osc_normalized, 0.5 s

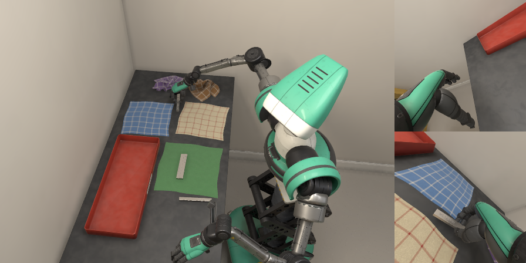R 435 -632 892, 0 0 -100, 98 -18 0, 10, tips 15 38 125, 24 63 125, 6 63 125, -10 42 56, -22 41 51. L 497 329 1034, 0 0 -100, -100 0 0, 96, tips 15 12 123, 21 -106 124, 4 -106 125, -13 -107 122, -28 -104 102. Base. Camera 551 836 2229, -10 -67 -74, -99 15 0

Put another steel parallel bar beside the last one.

[0.004, 0.570, 0.045, 0.008, -0.003, 0.311, 1.00, 0.000, 0.000, 0.000, 0.000, 0.000, 0.000, 0.000, 0.000, 0.000, 0.003, 0.007, -0.004, 0.000, 0.000, 0.000, 0.000, 0.000, 0.000, 0.000, 0.000, 0.000, -1.00, 0.000, 0.000, 0.000, 0.000, 0.000, 0.000, 0.000, 0.000, 0.000, 0.000, 0.000, 0.000, 0.000, 0.000, 0.000, 0.000, 0.000, 0.000]
